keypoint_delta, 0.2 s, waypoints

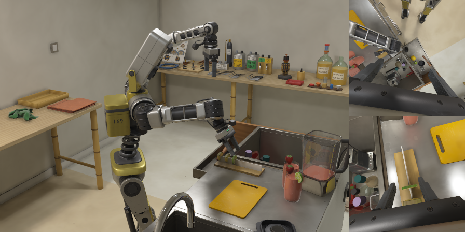R 284 865 1820, 49 82 -30, -53 0 -85, 54. L 167 489 1947, 0 100 0, -21 0 98, 110. Base. Camera 956, -1 35 94, 100 2 0

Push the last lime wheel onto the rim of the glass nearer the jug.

R500507500499500499499500499 L500500500
